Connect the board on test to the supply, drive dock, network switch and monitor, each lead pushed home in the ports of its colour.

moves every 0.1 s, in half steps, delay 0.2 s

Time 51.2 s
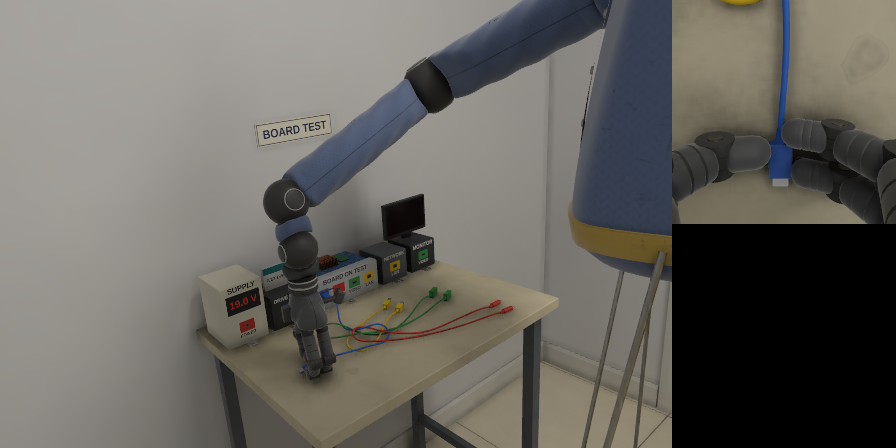C517 R474645478501600499539499408009t500480659i515508660m485516660e551511536

R501488498502502501500t500510495i500492495m500492496
R499476502502506501500
R499466510500514500500t500510495m500491496
R498464520500522500500
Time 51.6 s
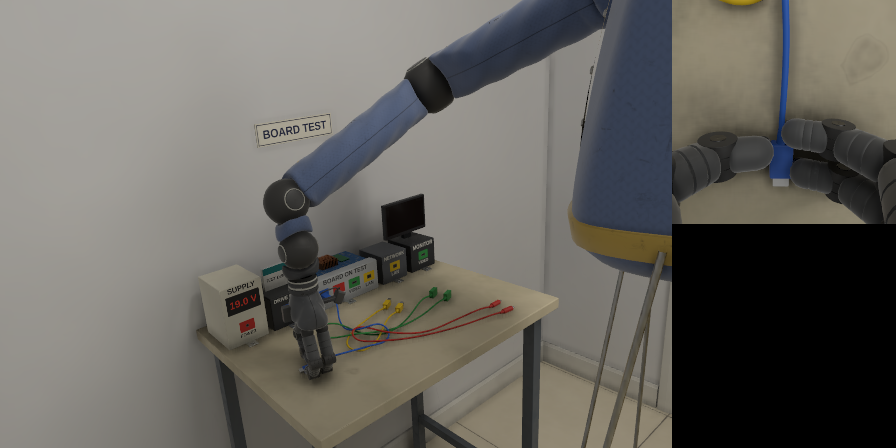C517 R474644478500600500538500408008t500481658i515508660m485515660e551510536

R494466532499534502500
R495470542501546503500
R494476553501556503500
R490484558501562503500
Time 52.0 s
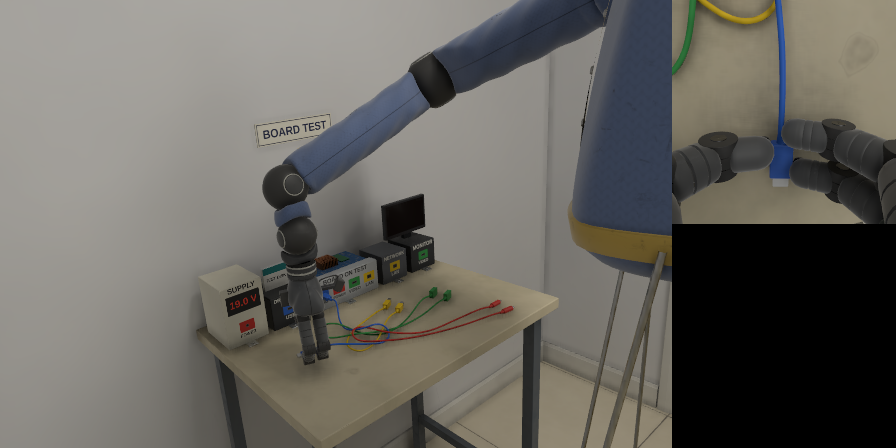C517 R473637484499600500519500402007t500481658i515508660m485515660e556508540

R491490562499566502500e527506515
R491494562499568502500
R488494563501566503500
R491494562501564503500
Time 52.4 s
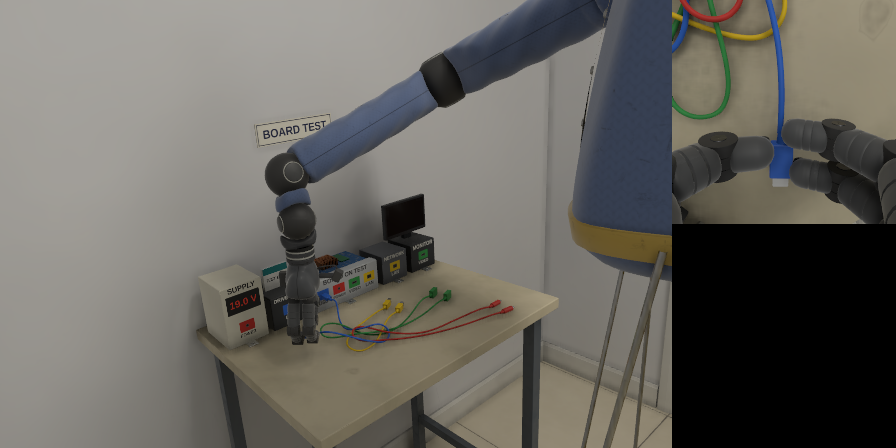C517 R471635496498600500474499403007t500481658i515508660m485515660e562509544

R488490557501560503500
R489490553501556503500
R489496547503544503500
R489500541502534501500
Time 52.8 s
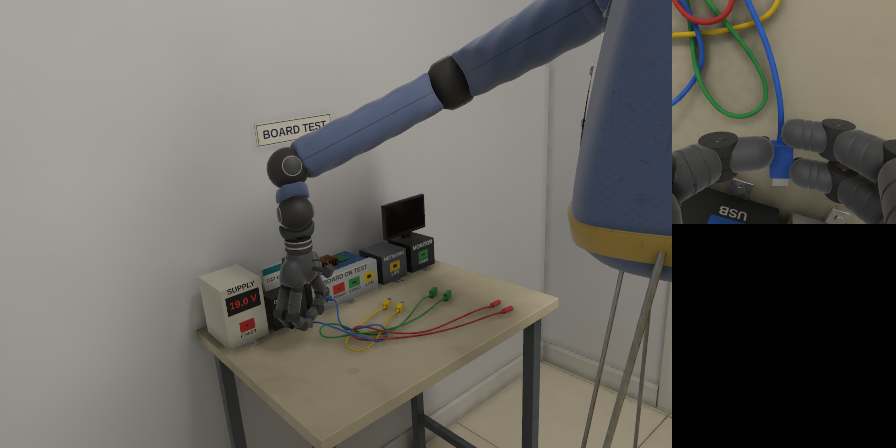C517 R468634509497600501434499425007t500481658i515508660m485515660e566511545

R488506532502522501500
R486510523502514501500
R492508512
R497500503
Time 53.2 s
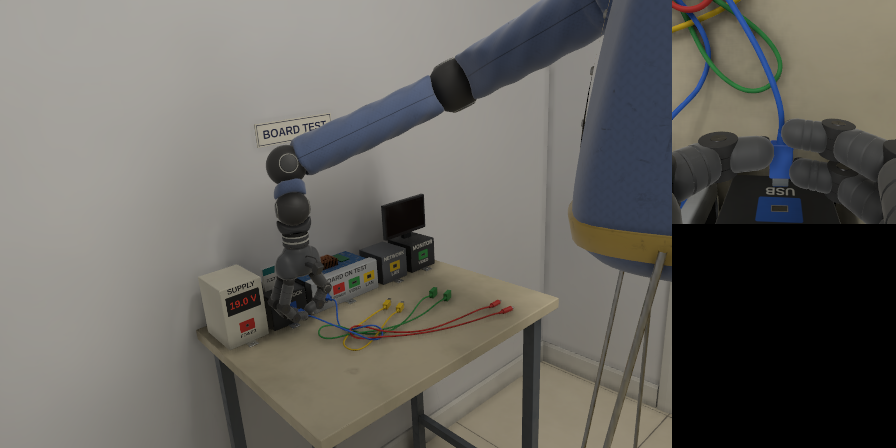C517 R466635518497600503419499442007t500481658i515508660m485515660e566513544

hold
hold
R495494503496498501500e496492501
R487492507491494501500e496492501
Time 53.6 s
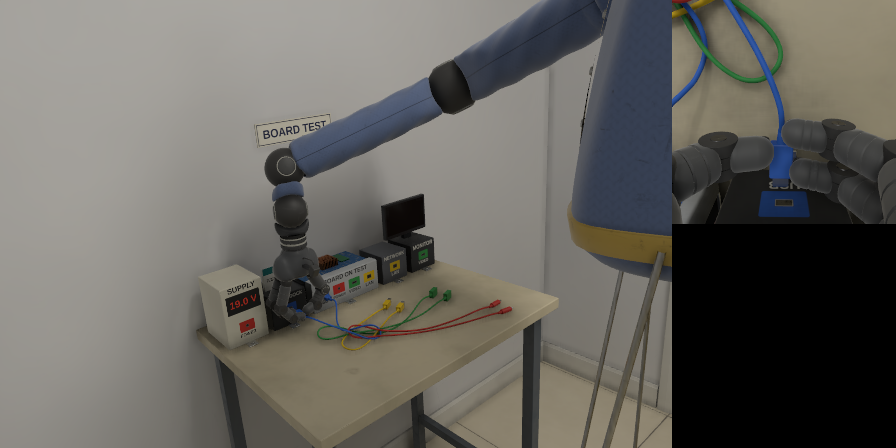C517 R465636519497600503418499443007t500481658i515508660m485515660e566513544

R486492510491496501500
R491496508
R494496506500500500500
R494496505
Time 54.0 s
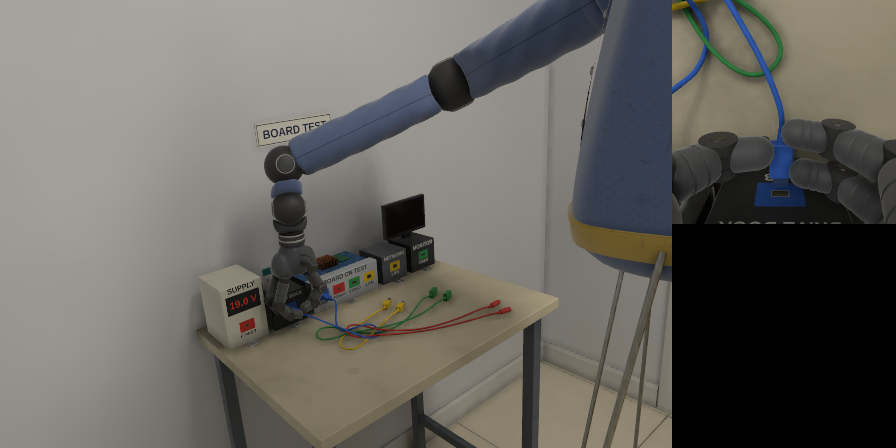C517 R463635521496600498419496441007t500481658i515508660m485515660e565512545

R495498503
R495498503
hold
hold
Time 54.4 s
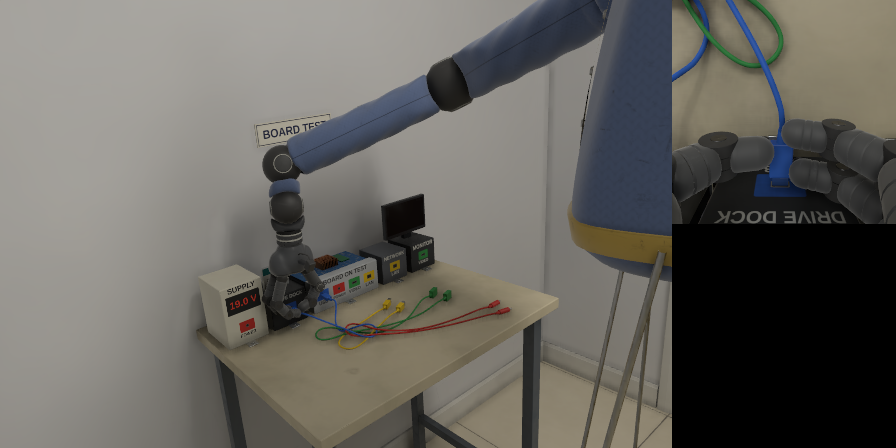C517 R462635522496600498419496441007t500481658i515508660m485515660e564512544

hold
Rt500517490i500486492m500487493
R497496501t500525484i500480487m500480489
Rt500526482i500478485m500479487
R497496503t500526481m500478487
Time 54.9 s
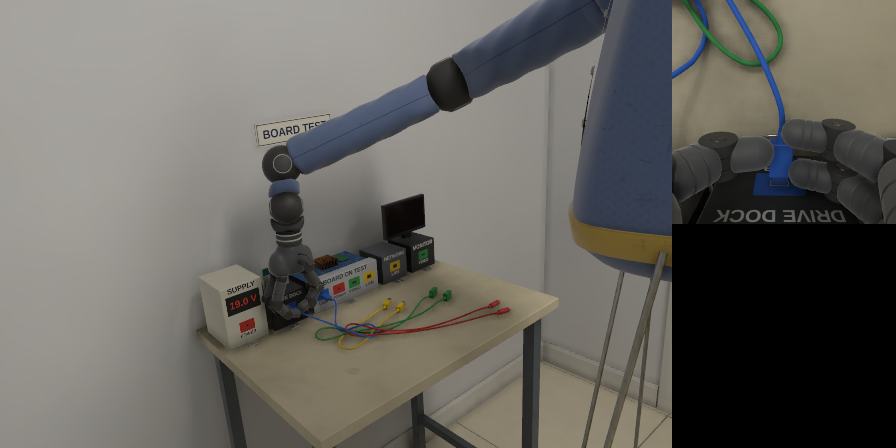C517 R461635522496600498419496441007t500482659i515508660m485514660e564512544

Rt500527481i500477484
R497496503
hold
hold
R494498506
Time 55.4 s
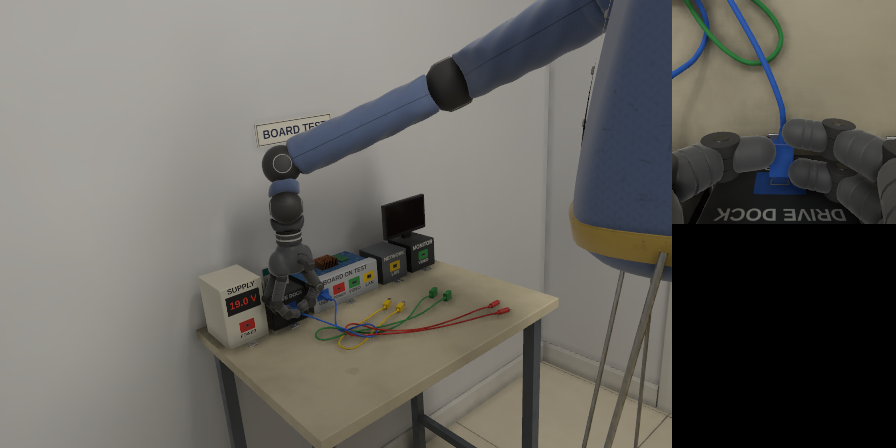C517 R461635522496600498419496441006t500483659i515508661m485515660e564512544

R493498508
R491496508
R491496510
R489496513
R489496515
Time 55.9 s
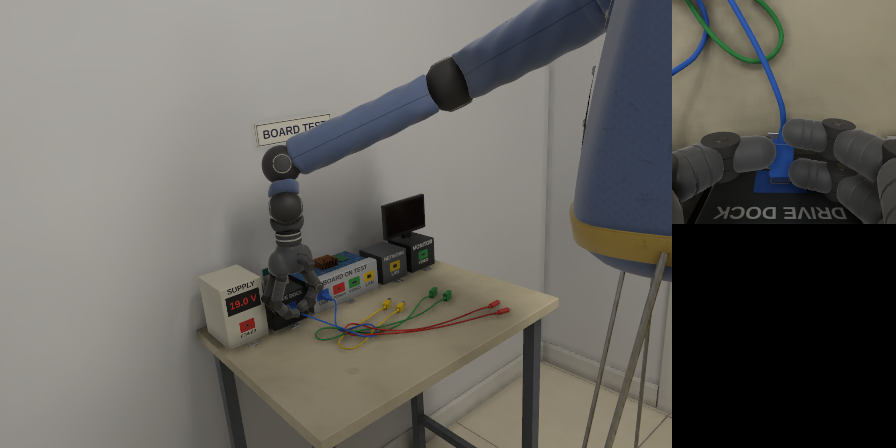C517 R461635523496600498419496441006t500483659i515508661m485514660e564512544

R486496517
R486496517
hold
hold
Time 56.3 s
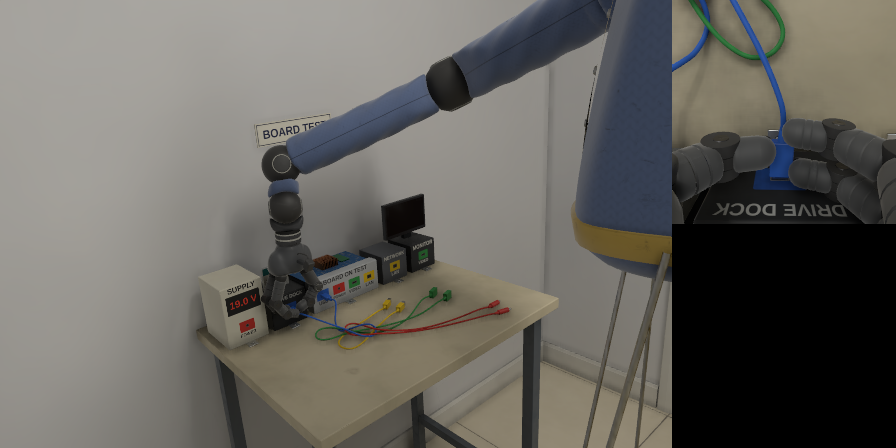C517 R461635523496600499420496440006t500483659i515508661m485514660e564512544

R491496510
R494496505
hold
hold
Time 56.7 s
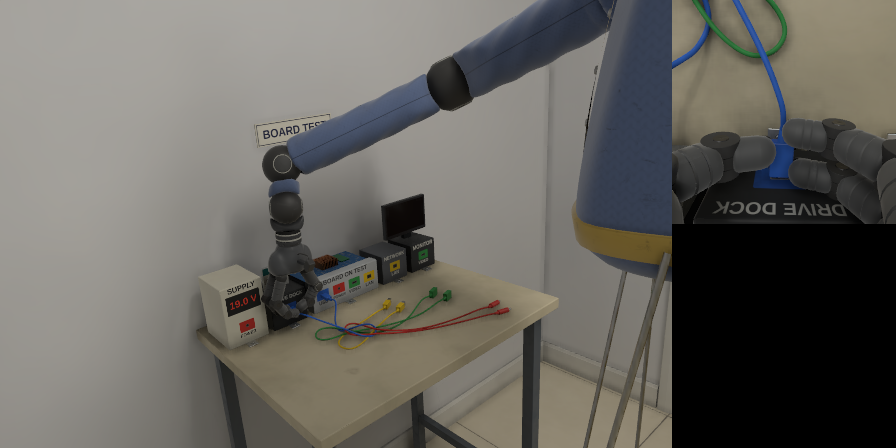C517 R461635524495600499421496439006t500483659i515508661m485514660e564512544

R497496501m500477487
R498496499t500519487i500485489m500484491
Rt500504495i500503496m500499497
Rt500493500i500515499m500509500
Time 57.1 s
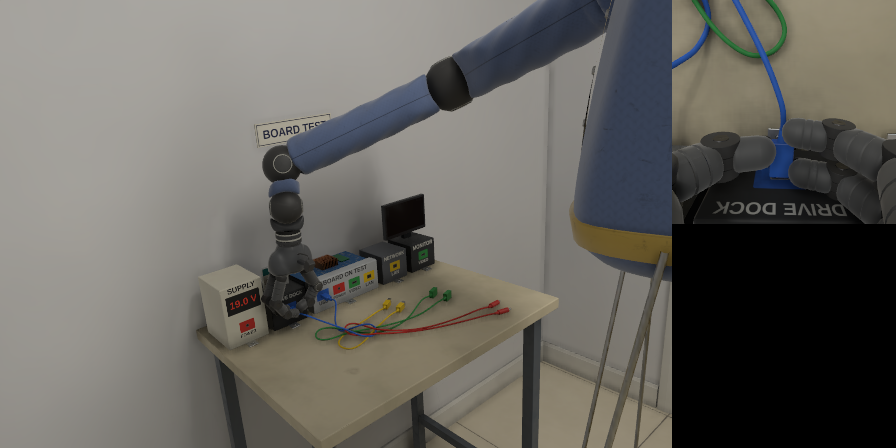C517 R461635523495600500420496439006t500483659i515508661m485514660e564511544

R498496499t500490501i500517499m500511500
Rt500490502i500514501m500511501
Rt500496500i500506500m500510501
Rt500500499i500501500m500508501
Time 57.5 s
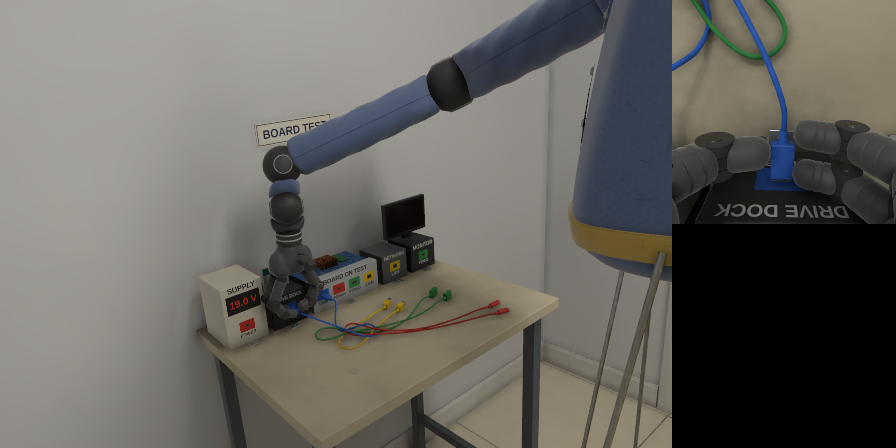C517 R461635523496600499420496440023t500475659i515522660m485520659e565512544

hold
R499496496500502500500
R502498494502502501500m500503501
R502498494
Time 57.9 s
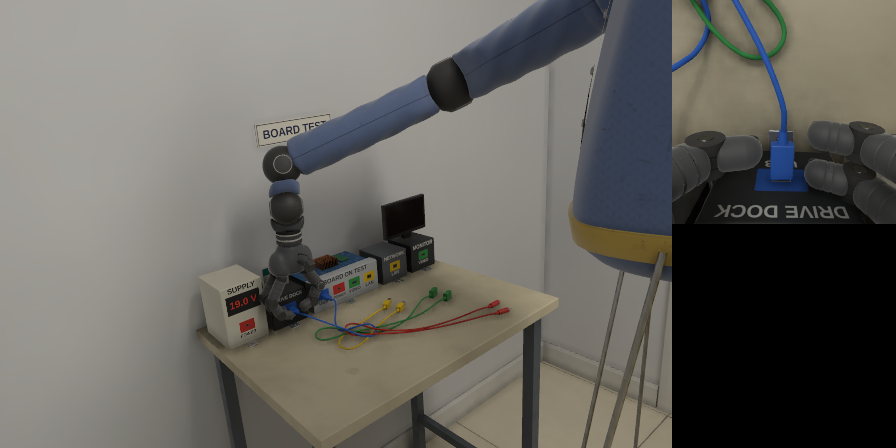C517 R461635523496600499420496440030t500474658i515525660m485527660e565512544

Rm500500501
R501496496500502500500m500497500
Rm500496499
Rm500496499
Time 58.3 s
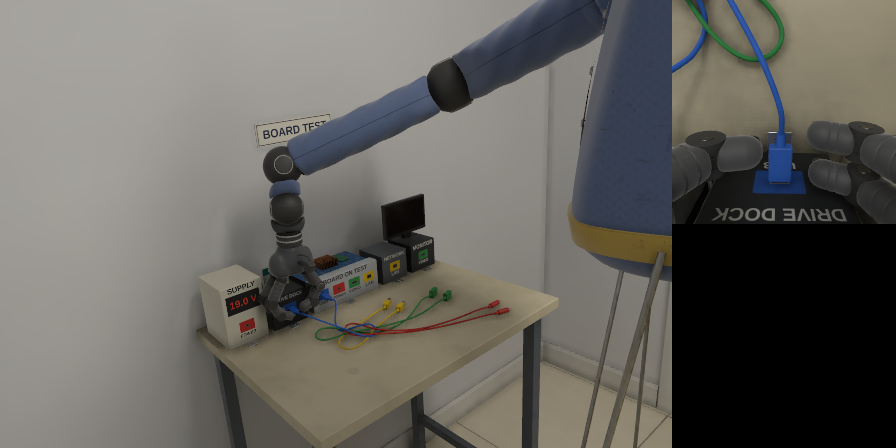C517 R461636523495600500420496441031t500474658i515525660m485529661e565512544

Rt500503500i500496500m500496499
Rt500504500i500495500m500495500
Rm500495500
Rt500503500i500495500m500495500
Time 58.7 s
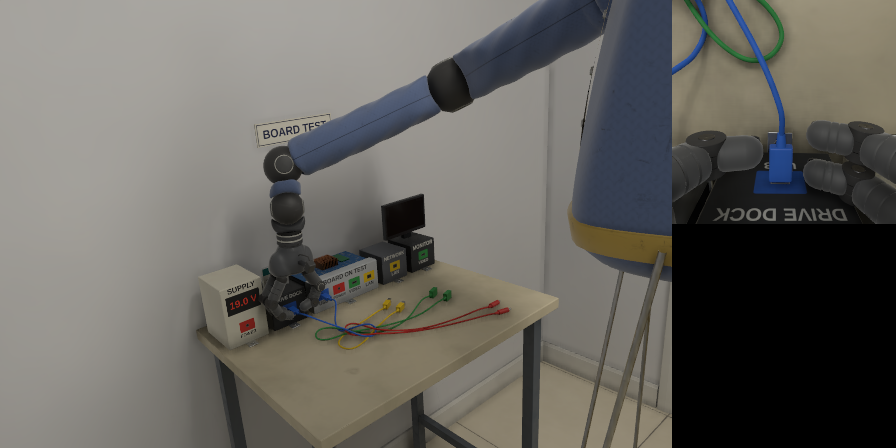C517 R461635523495600500419496441026t500475658i515523660m485524660e565512544

Rt500503500i500495500m500495500
Rt500503500i500495500m500495500
Rt500499500i500495500m500495500
Ri500495500m500495500
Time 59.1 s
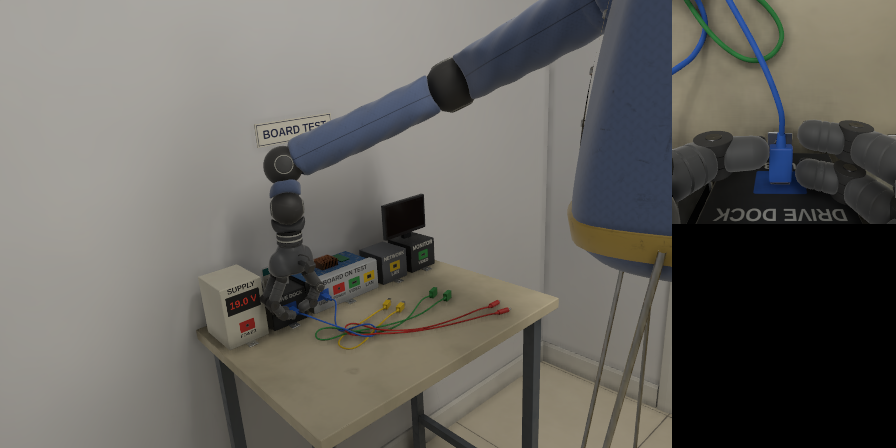C517 R461635523495600500419496441016t500479659i515517660m485518660e565512544

Ri500495500m500501500
Ri500495500
Ri500495500
Rt500503499i500500499m500497499
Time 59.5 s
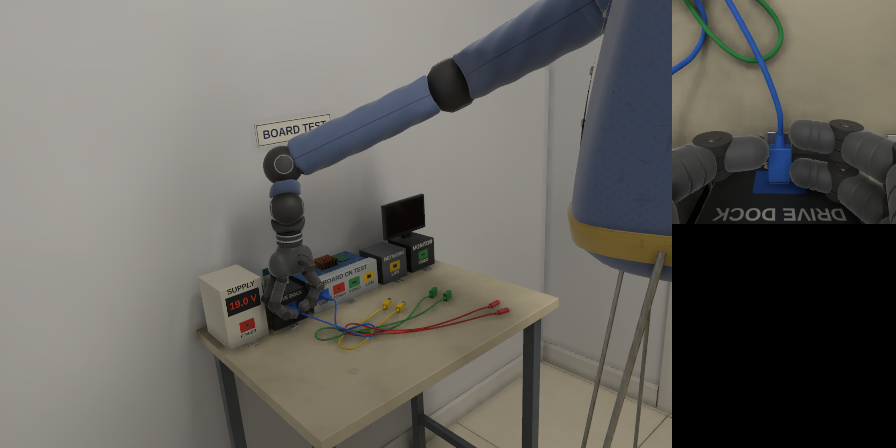C517 R461635523495600500419496441013t500478659i515511660m485516660e565512544

Rt500506498i500499498m500494498
Rt500507498i500498498m500494498
hold
Rt500506498i500497499m500494498
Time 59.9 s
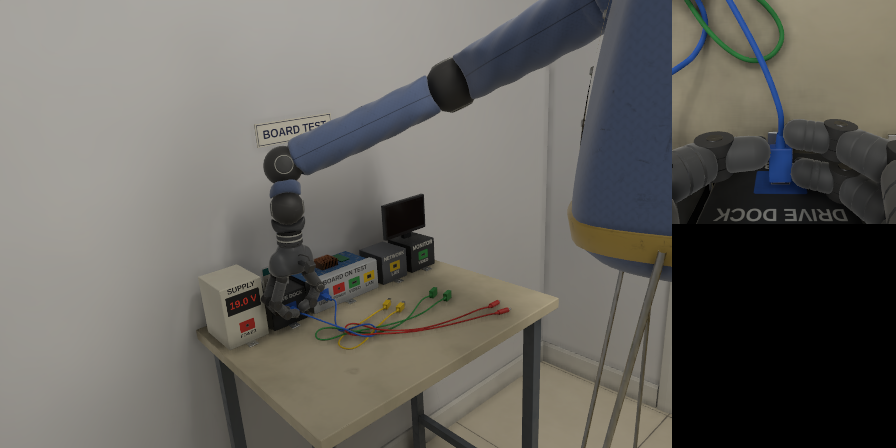C517 R461636523495600500419496441009t500480658i515509659m485516660e565512544

hold
Rt500506497i500496498m500493497
hold
R501498498t500509496i500494497m500491496
R497498501t500516491i500488493m500485492
R496498505t500523485i500482489m500479488
R494498506t500525483i500480487m500477486
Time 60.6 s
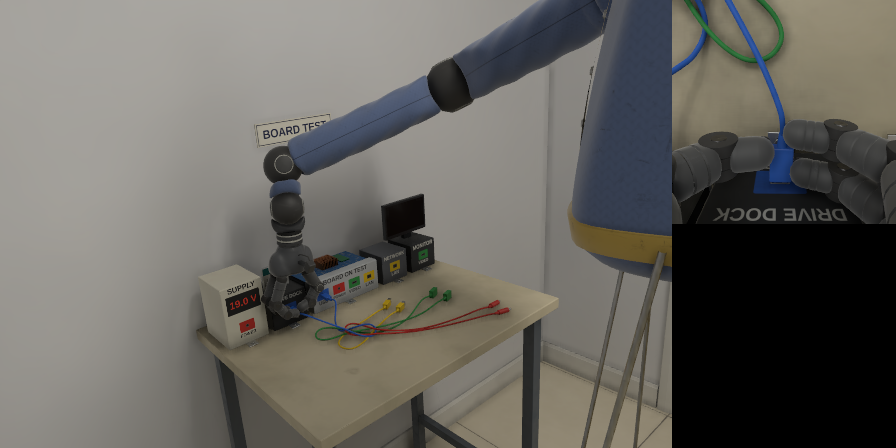C517 R461635523495600500419496441008t500482658i515509659m485515660e565512544

R493498510i500479487
R490498512t500525482i500479486m500476486
R489496513t500526482
Ri500479485
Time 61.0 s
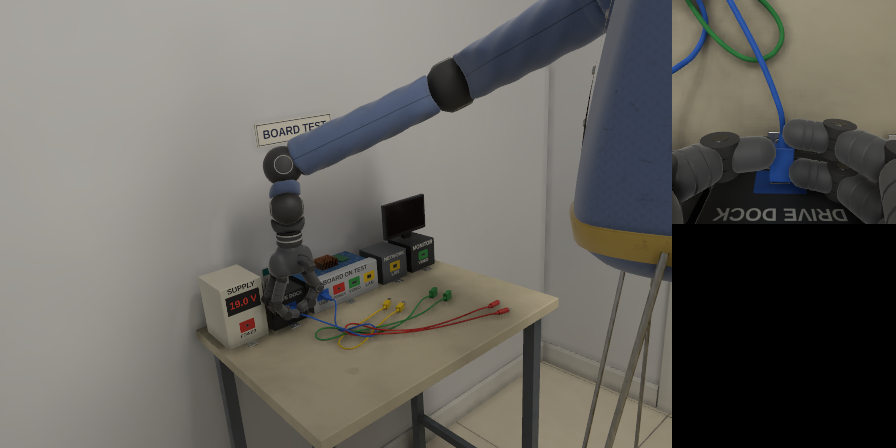C517 R461636523495600500419496441006t500483658i515508660m485515660e564512544

hold
R493498508
R496498505
R497498503
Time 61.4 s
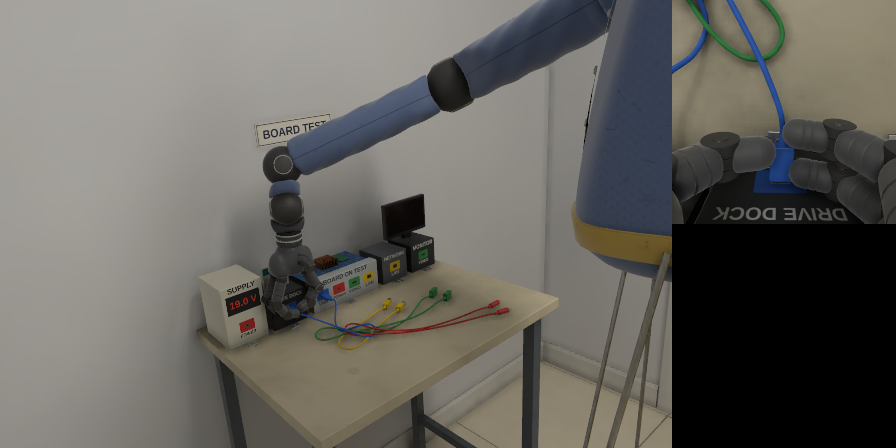C517 R461636523495600500419496441006t500483659i515508660m485515660e564512544

hold
hold
R497498501t500523484i500481487m500478488
R500498500t500512492i500495494m500490494
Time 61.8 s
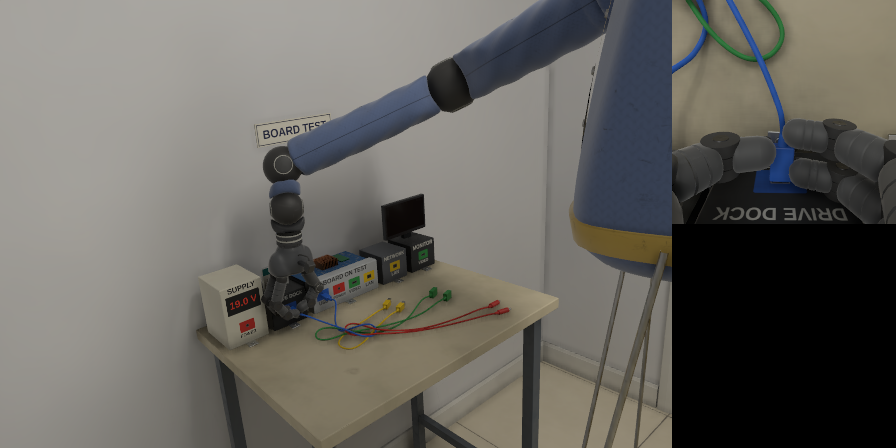C517 R461636523495600500419496441006t500483659i515508660m485515660e565512544

Rt500497499i500510499m500505499
Rt500491501i500516500m500510500
Rt500490501i500517501m500510500
Ri500509501m500509501
Rt500498500m500506500
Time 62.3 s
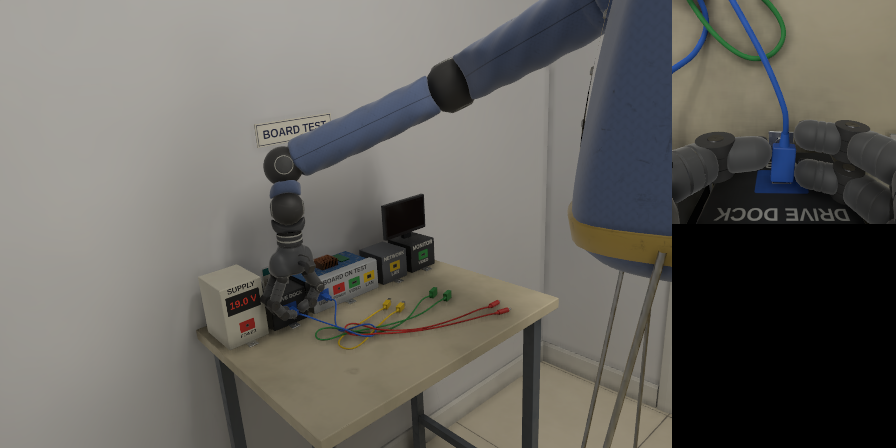C517 R461636523495600500419496441024t500476659i515522660m485522660e565512544

R499492496m500504500
R502486494t500501500
R505478491
R511472487m500498500
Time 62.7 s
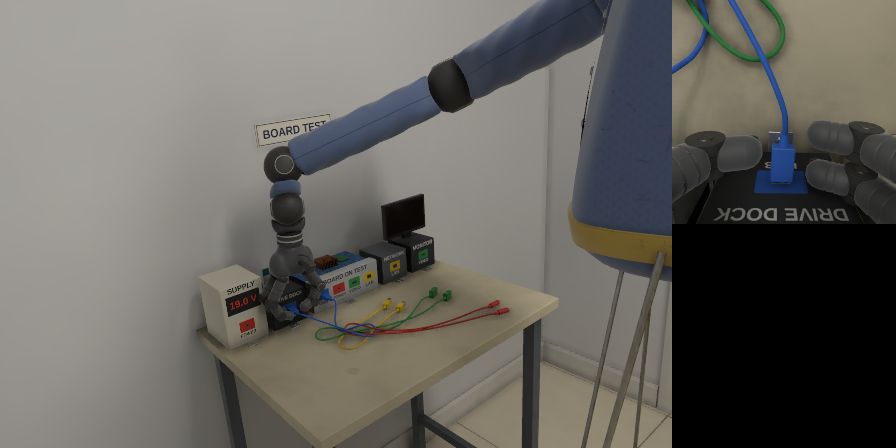C517 R461635523495600500419496441030t500473659i515525660m485528660e565512545

R515466480m500497500
R520464471m500497500
R524466464e510486509
R528476458
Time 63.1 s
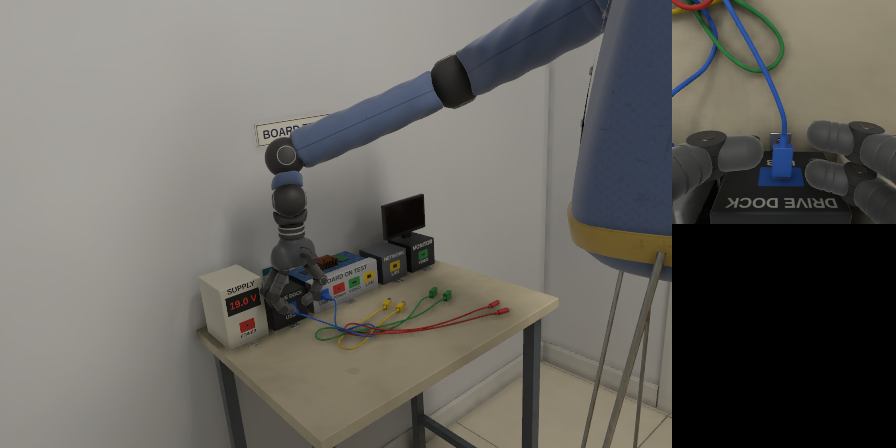C517 R464629519495600500419496441029t500474659i515525660m485526660e568510547

R528486458
R520494471
hold
hold
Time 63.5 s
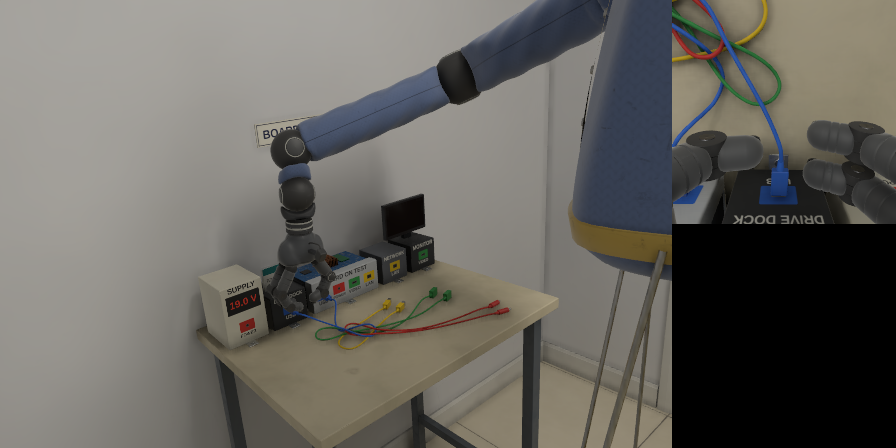C517 R469626512495600500419496441028t500474659i515525660m485525660e571508548

hold
R507498490492518506500t500498500i500502500m500502500
R516498482481536513500
R521498481476546516500t500498500
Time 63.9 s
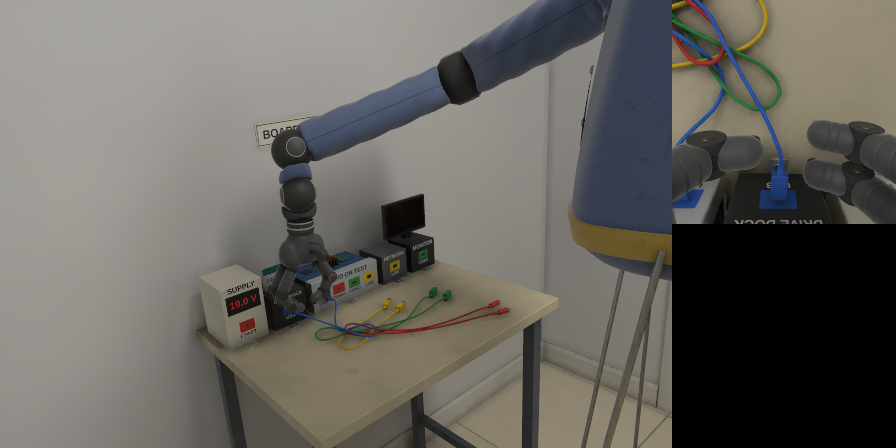C517 R470626512494600498417494445029t500474659i515525660m485525660e573509549

R517496485476548516500
R514498483474550515500
R514498483472552516500e592536514
R512498487468554515500
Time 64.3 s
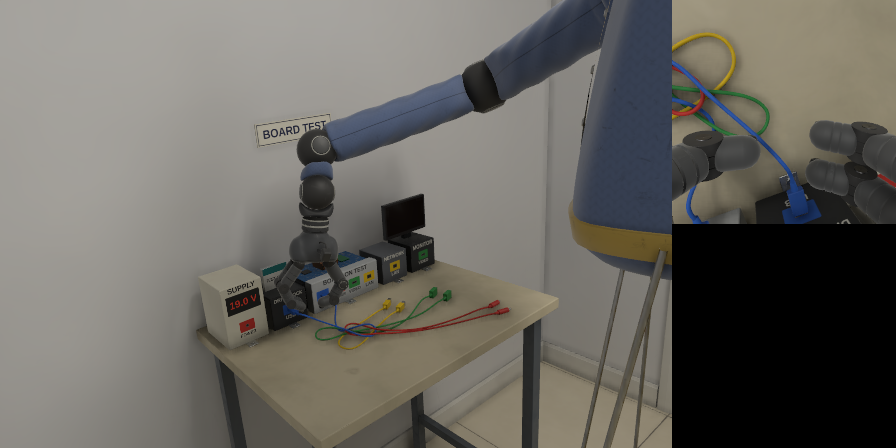C517 R473625508480597486405478479032t500472659i515527660m485527660e590517553

R512498489465558516500
R509496490464560516500
R511496493460562515500
R508496496455566515500
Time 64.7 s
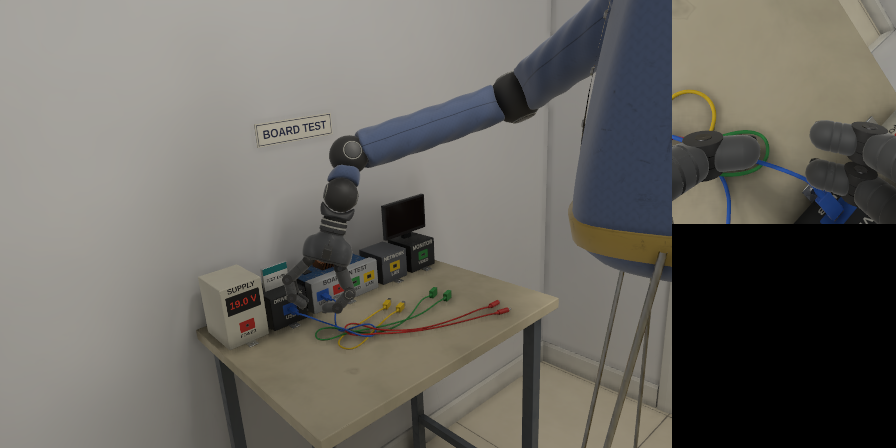C517 R475625505463589475408469524033t500472659i515527660m485527660e610525554

R505498497453568517500e607548481
R504498499451568516500
R503498503447568517500
R503500505443568515500
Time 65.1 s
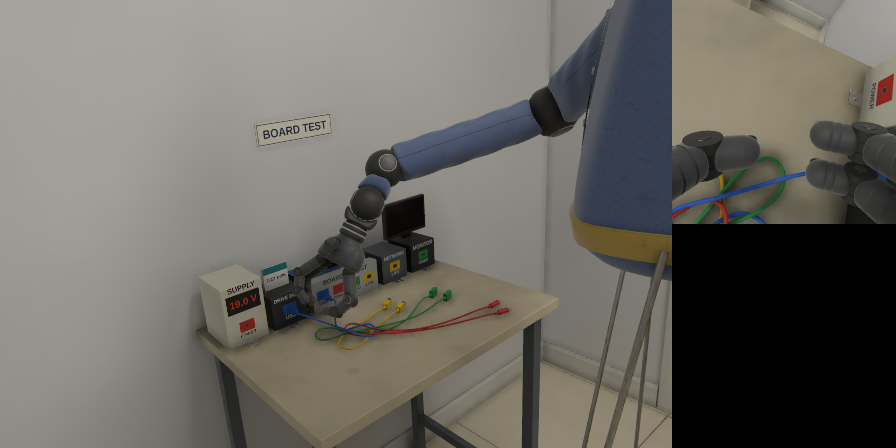C517 R475624505442576471435478573033t500472659i515527660m485527660e630535551

R500498506440568517500e587556456
R498496508438568518500
R498498512437566520500
R498498514437564520500
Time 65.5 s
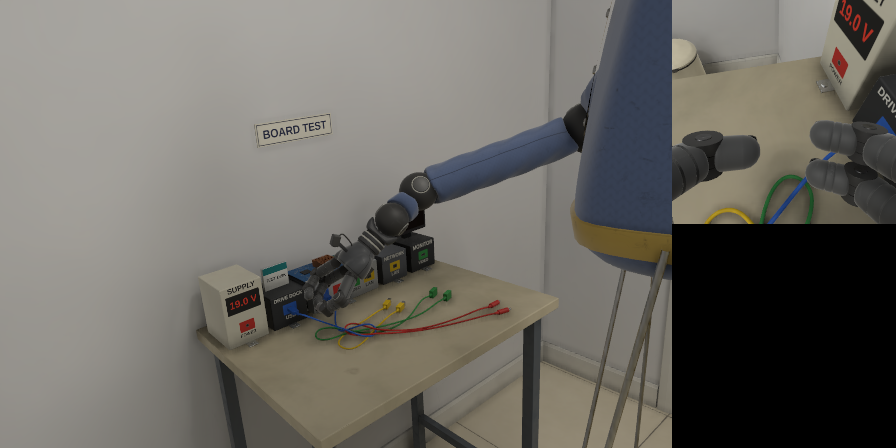C517 R474623507422557475478512597033t500472659i515527660m485527660e647546542

R498498512441560519500e553566433
R498498508455544517500
R499500504469530513500
R499500504476524509500
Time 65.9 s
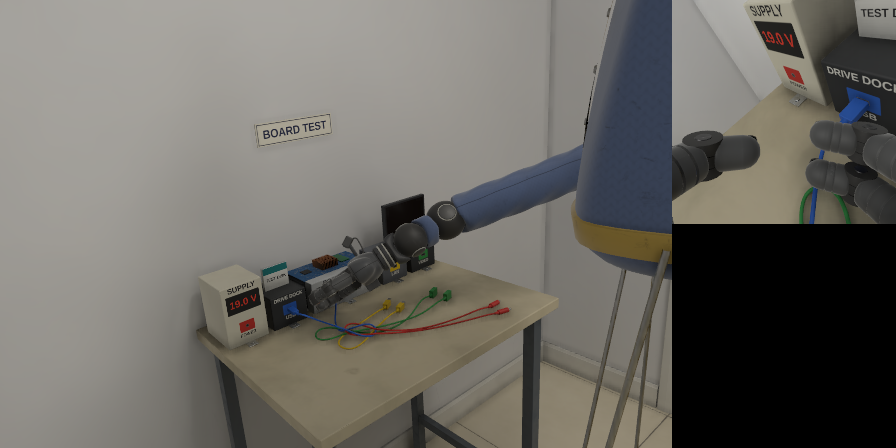C517 R474623511409540489512550586033t500472659i515527660m485527660e657559530

R498500499479522508500e520558435
R498498499478520510500e525584401
R498500499476522511500e524600369
R497498503472524510500e513602351
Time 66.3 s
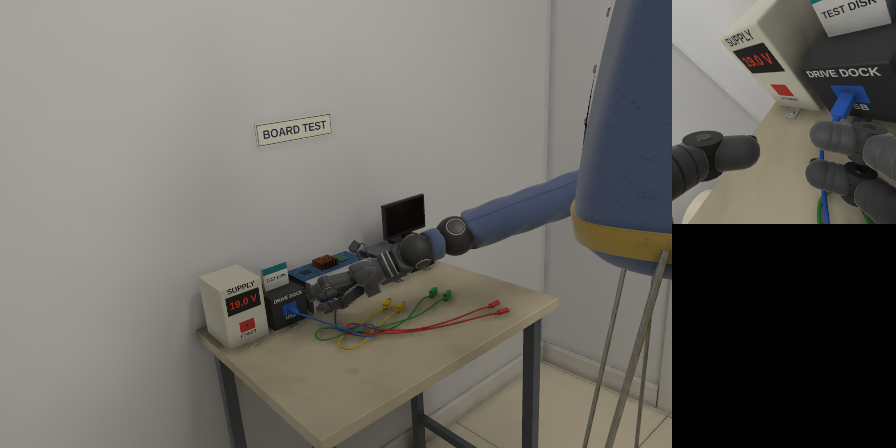C517 R473623512406533497521565573033t500472659i515527660m485527660e662570517

R496500505472526510500e500598341
R495502509472524510500e486588345
R494504511476522509500e476570362
R496502507486514506500e480540416
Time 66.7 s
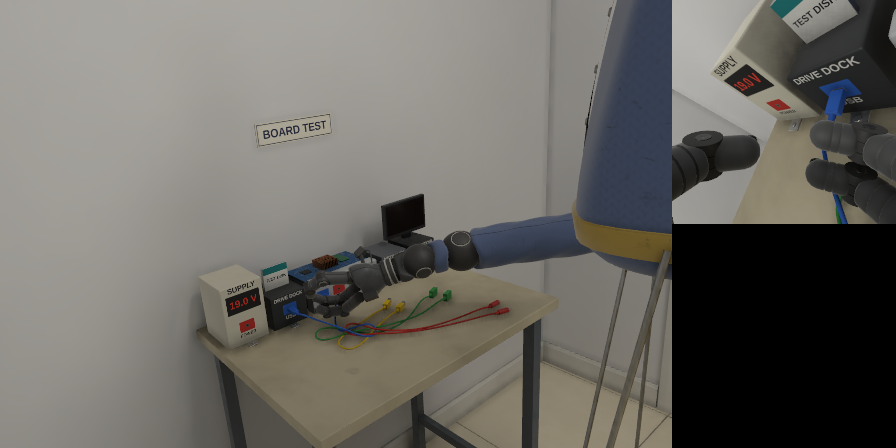C517 R472623514404527506526580554033t500472659i515527660m485527660e662590486

Re491514470
hold
hold
Rt500500508m500490505
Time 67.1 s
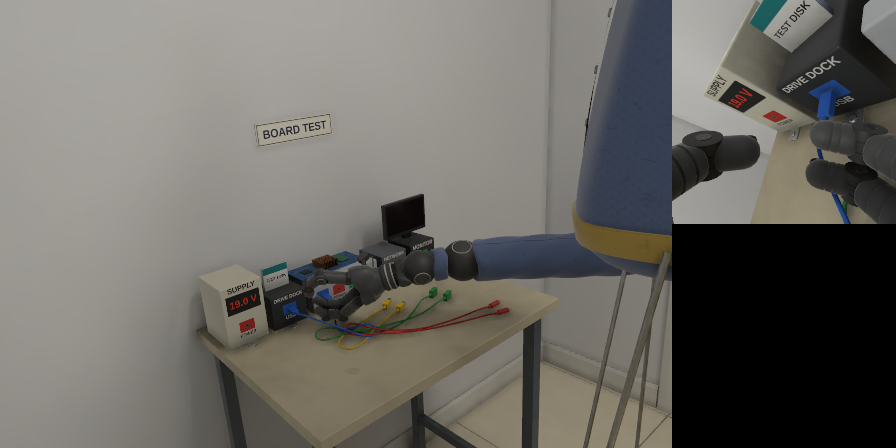C517 R472624516404525510527584547033t500472659i515527660m485527660e660595475

Rm500493506
Rt500500506m500497506
Rt500499503m500504507
Rm500507507
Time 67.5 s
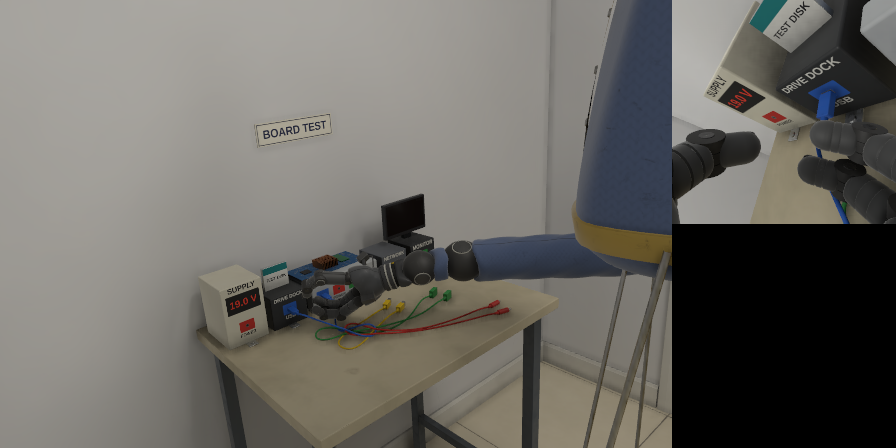C517 R472624515404525511527584547030t500471666i515527660m485521666e660595475

Rt500499501m500508506
Rm500509506
Rm500509505
hold
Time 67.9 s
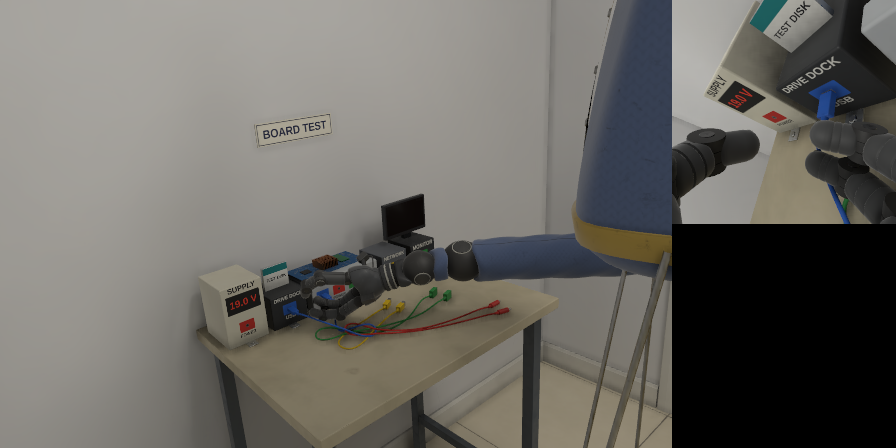C517 R472624515404525511527584547036t500470668i515527660m485531675e660595475

hold
hold
Rt500489503
Rt500496504
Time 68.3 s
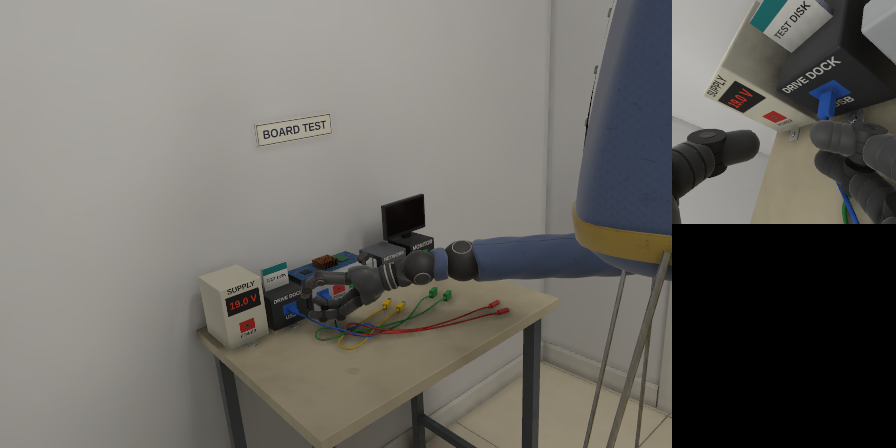C517 R472624515404525511527584547039t500470668i515527660m485536678e660595475

Rt500496505
Rt500497504
Rt500494504
hold
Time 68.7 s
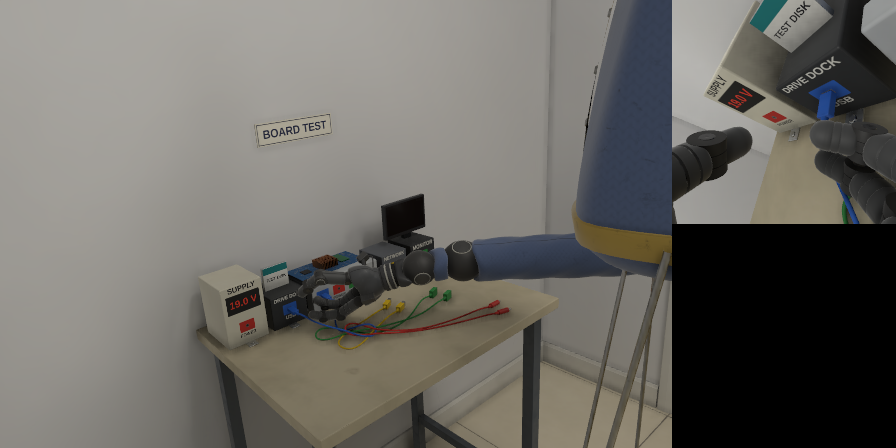C517 R472624515404525511527584547049t500460675i515527660m485536678e660595475

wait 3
Rt500523500
Rt500530497
Rt500530495
Rt500524493
hold
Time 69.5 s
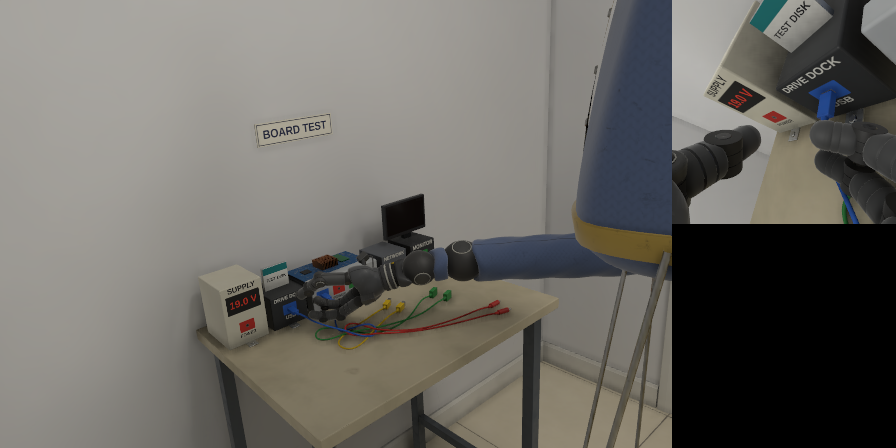C517 R472624515404525511527584547027t500482675i515527660m485536678e660595475

hold
hold
hold
hold
